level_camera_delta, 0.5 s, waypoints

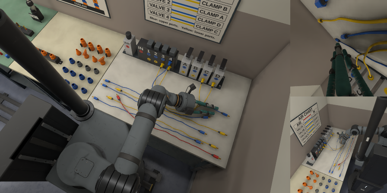R 309 934 343, 92 38 -8, -38 92 3, 27. Base. Camera 979, -4 91 41, 100 5 0

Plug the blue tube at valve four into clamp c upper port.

R550510490501501500500
